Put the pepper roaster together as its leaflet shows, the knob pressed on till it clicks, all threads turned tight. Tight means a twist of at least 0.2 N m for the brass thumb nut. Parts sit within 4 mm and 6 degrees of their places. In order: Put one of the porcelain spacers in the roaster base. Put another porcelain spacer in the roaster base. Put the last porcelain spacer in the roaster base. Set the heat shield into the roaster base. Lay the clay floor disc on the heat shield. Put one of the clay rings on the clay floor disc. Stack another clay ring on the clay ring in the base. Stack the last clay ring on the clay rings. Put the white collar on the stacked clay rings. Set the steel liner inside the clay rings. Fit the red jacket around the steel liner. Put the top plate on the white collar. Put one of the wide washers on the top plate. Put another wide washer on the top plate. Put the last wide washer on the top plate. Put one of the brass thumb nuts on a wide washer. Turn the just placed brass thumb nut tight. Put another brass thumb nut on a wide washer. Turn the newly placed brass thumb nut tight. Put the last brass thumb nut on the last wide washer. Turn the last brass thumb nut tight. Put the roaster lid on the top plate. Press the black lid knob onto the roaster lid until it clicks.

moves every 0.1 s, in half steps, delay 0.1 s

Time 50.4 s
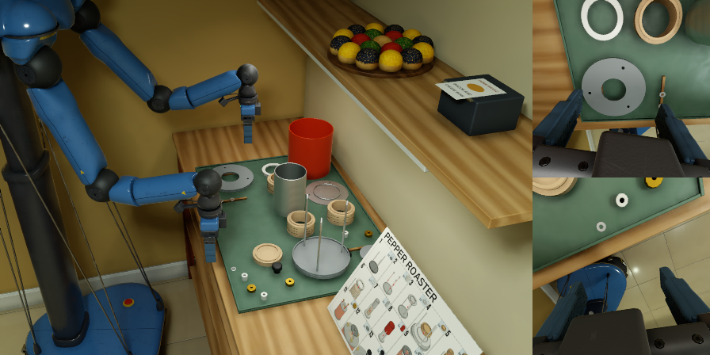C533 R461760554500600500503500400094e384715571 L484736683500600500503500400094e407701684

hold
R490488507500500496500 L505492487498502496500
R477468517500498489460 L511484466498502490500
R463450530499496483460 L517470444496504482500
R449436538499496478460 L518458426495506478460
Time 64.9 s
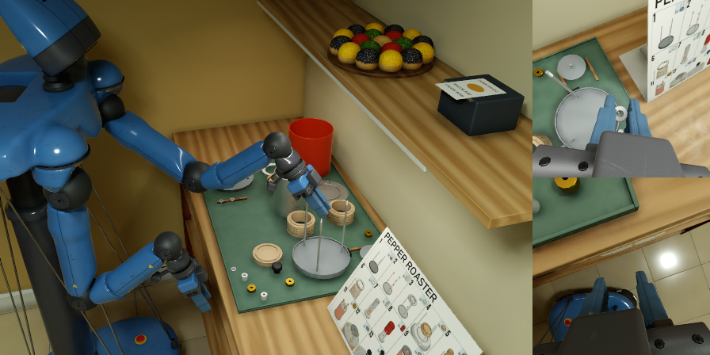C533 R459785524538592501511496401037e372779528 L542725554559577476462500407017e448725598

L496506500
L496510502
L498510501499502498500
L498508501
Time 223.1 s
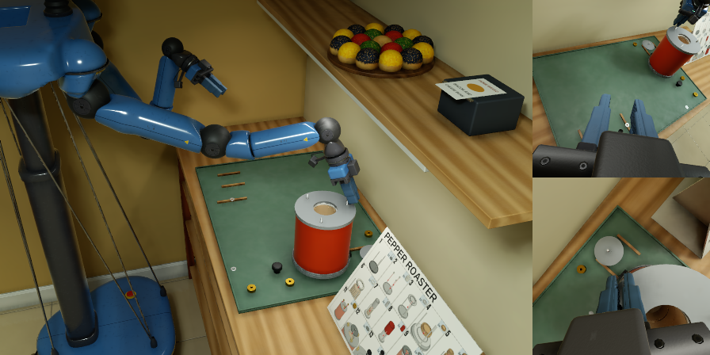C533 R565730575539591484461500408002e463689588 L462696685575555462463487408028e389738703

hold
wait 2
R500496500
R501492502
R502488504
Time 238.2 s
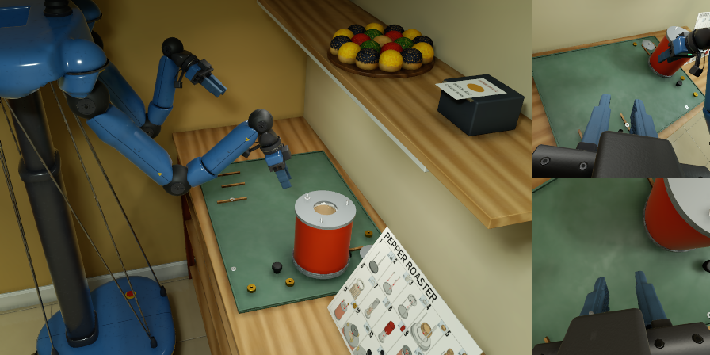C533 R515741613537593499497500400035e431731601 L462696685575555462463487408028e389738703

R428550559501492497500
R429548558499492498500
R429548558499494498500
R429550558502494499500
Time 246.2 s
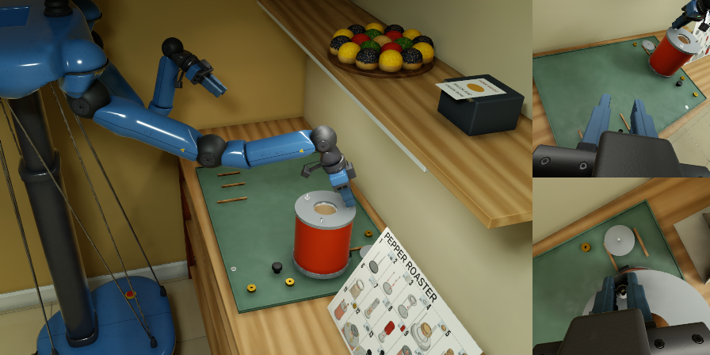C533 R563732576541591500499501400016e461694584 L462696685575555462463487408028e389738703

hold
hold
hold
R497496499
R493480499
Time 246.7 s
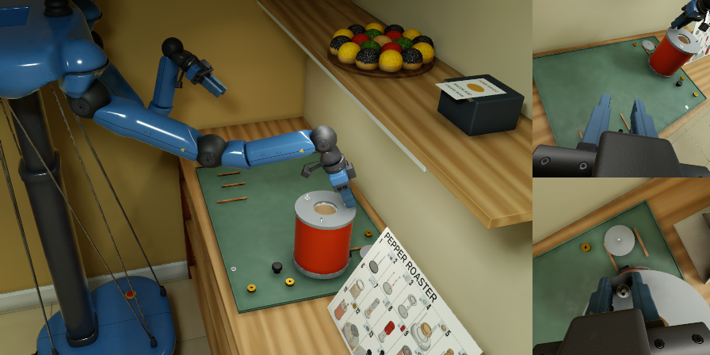C533 R563732576541591500499501400026e461694584 L462696685575555462463487408028e389738703

R487466499
R466468498
R442478493501500497500
R418490488
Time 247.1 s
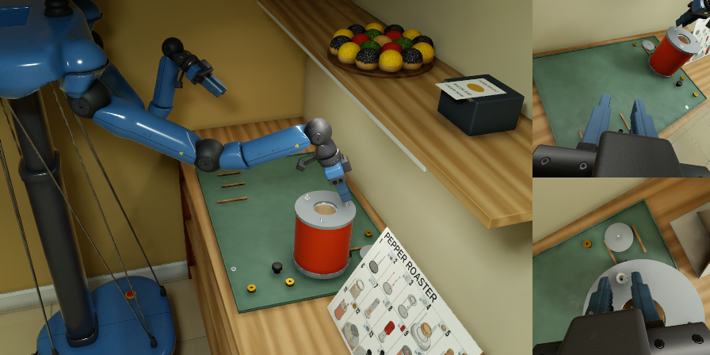C533 R557726575542591500499501400026e459697583 L462696686575555462463487408028e389738703

R404498486501498497509
R396504487501498497500
R396510487499500498500
R398516486499500498500
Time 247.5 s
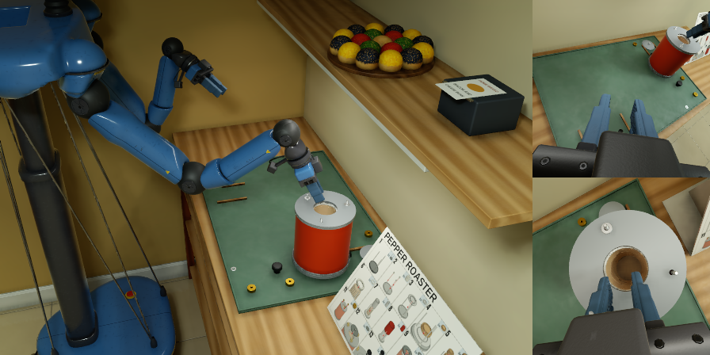C533 R536726573544590501500501400026e447716582 L462696685575555462463487408028e389738703

R400524487
R406540485
R414558484500500504500
R420570483500500509500
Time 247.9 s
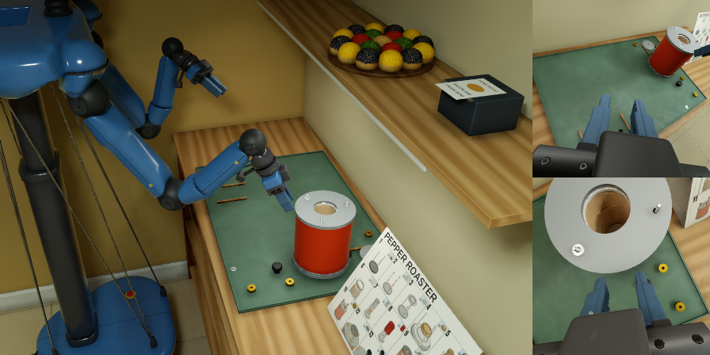C533 R515733570545589501500501400035e431730581 L462696686575555462463487408028e389738703

R425576483500500511500
R427580484499500513500
R430580485500500515500
R432580484500500515500
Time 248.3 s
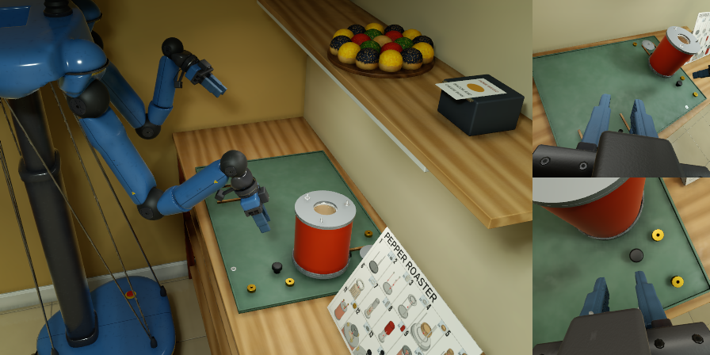C533 R499750566537593501500501400035e415740582 L462696685575555462463487408028e389738703

R432580484499500513500
R432576484499500513500
R434570485499502513500
R448558490499502512500
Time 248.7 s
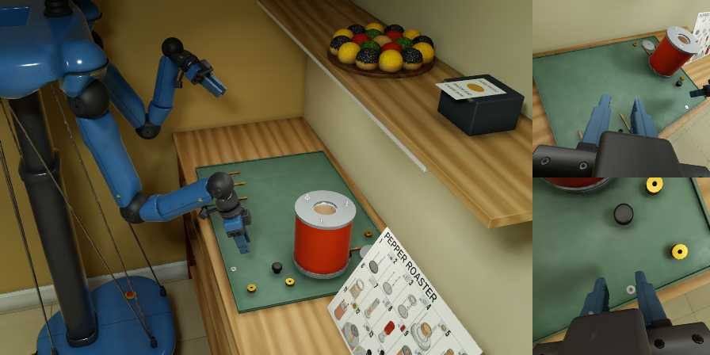C533 R483767562527596501500501400035e401745585 L462696685575555462463487408028e389738703

R464540494500500509500
R483520497
hold
hold
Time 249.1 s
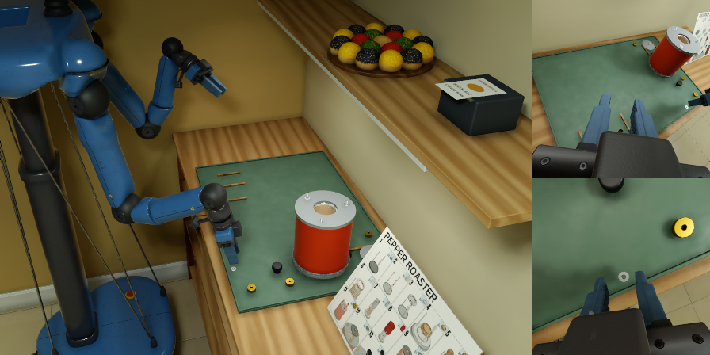C533 R477775561523597500499501400035e394747586 L462696685575555462463487408028e389738703

R500500500
R504514498
R506528499
R506532499
R506532499497498499500
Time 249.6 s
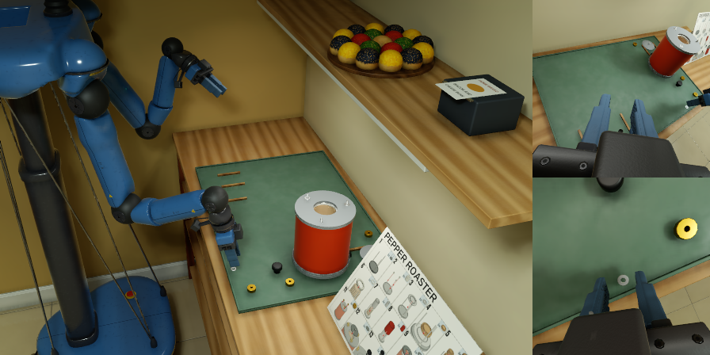C533 R478778561522597500499501400035e394747586 L462696685575555462463487408028e389738703

R504532500
R502528499500500500500
R502516499
R500504500
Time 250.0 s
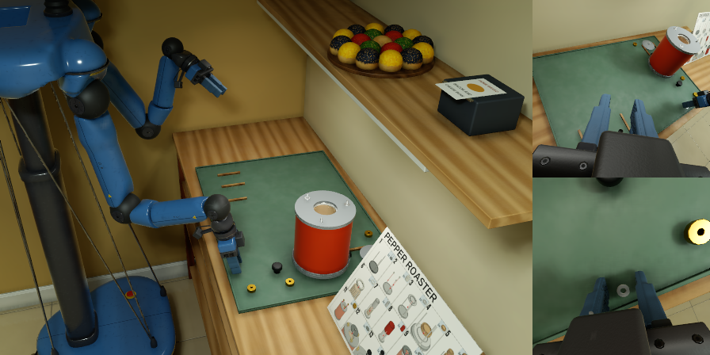C533 R479785561523597500500500400035e393747587 L462696685575555462463487408028e389738703

R500504500500500500474
hold
hold
hold
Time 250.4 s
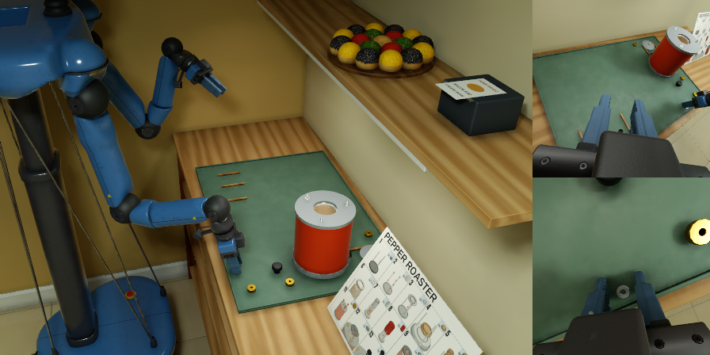C533 R479785561523597500500500400027e393747587 L462696686575554462463487408028e389738703

hold
hold
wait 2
R502484499
R507460497
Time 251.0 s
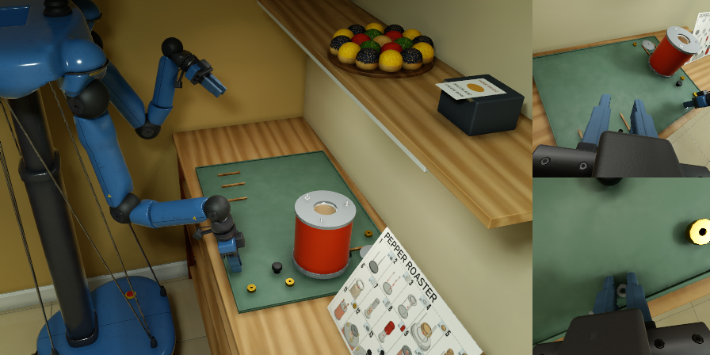C533 R479785561523597500500500400015e393747587 L462696686575554462463487408028e389738703

R525440491499498498500
R541432484499496498500
R556428479499494498500
R566430475498492496500
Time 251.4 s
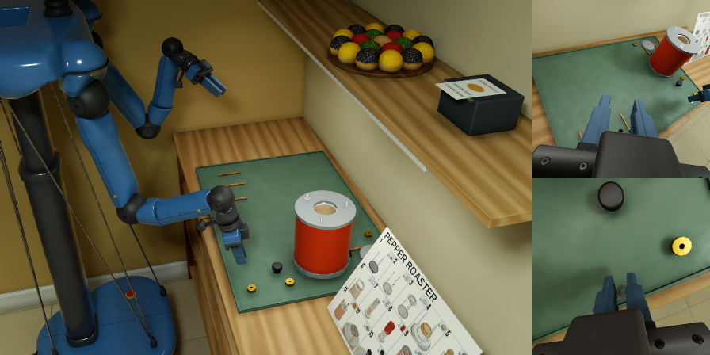C533 R484773559523597500501499400015e400746584 L462696685575555462463487408028e389738703

R569430474498492496500
R570432475500494496500
R570432475499494494500
R570430475498492495500
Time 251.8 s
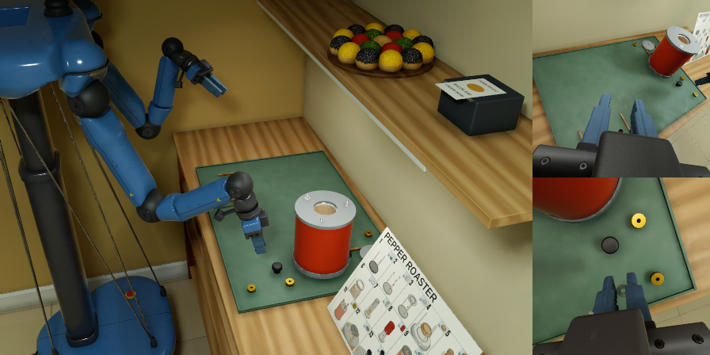C533 R499758554526597501507499400015e417738578 L462696685575555462463487408028e389738703

R570430475498492495500
R568430476498492496500
R567430479498492496500
R566430486499492498500
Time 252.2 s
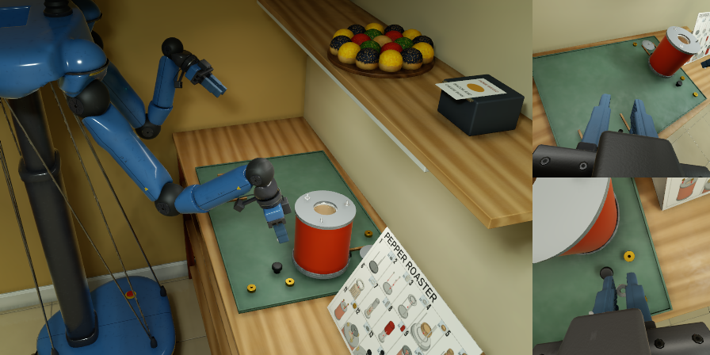C533 R515743548529596501513497401015e433727571 L462696685575554462463487408028e389738703

R563438503500492500500
R560450517501492502500
R564462531501490506500
R565474539501490508500
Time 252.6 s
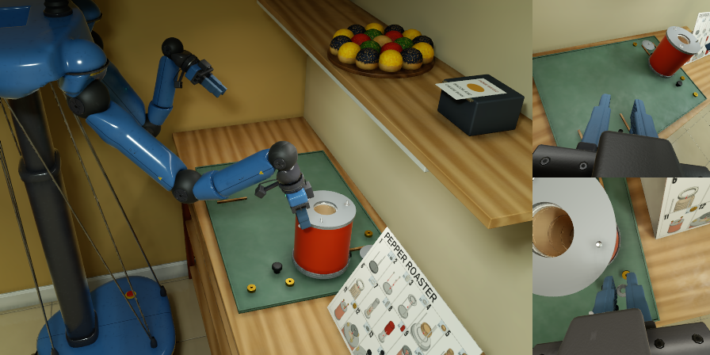C533 R529730548528596503519497402015e446712569 L462696685575555462463487408028e389738703

R555492535501492506500
R538506522500494504500
R520506511499498503500
hold
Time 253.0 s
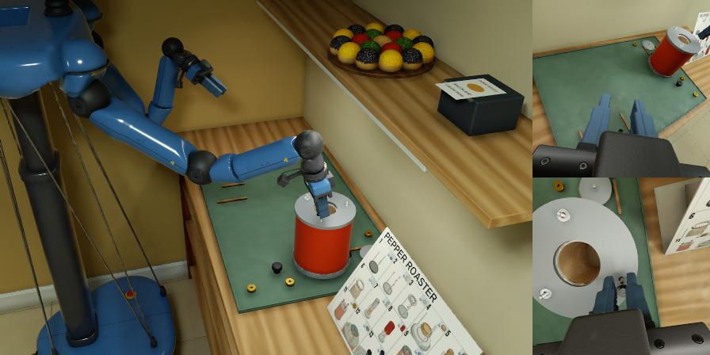C533 R541727555522597505526499403015e456699571 L462696686575555462463487408028e389738703

R499500498
hold
hold
hold
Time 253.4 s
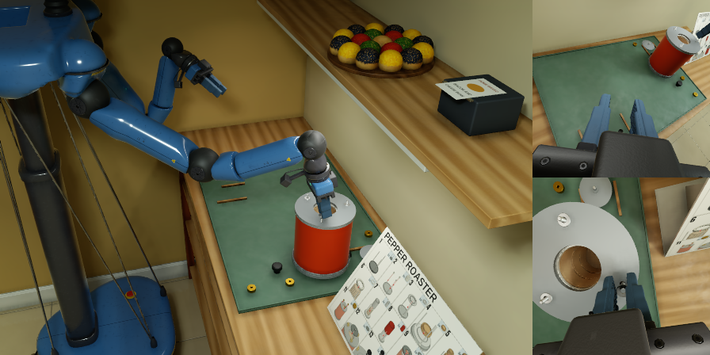C533 R542727555522597505525499403015e456698571 L462696685575555462463487408028e389738703

R500504500
R497510499503500501500
R497510499
R499508498
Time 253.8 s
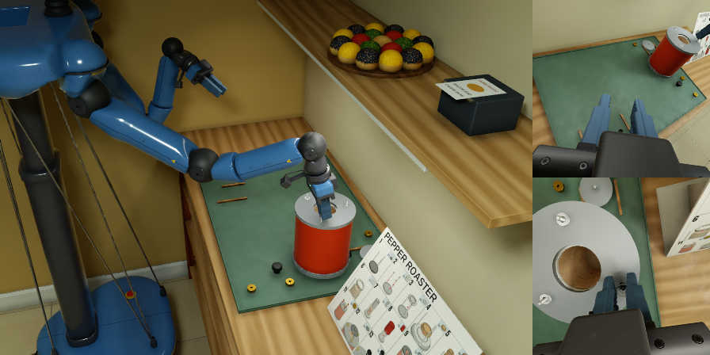C533 R542729555521597506525500403015e456698571 L462696686575555462463487408028e389738703

R500508500
R500510500
R500510500
R500510500
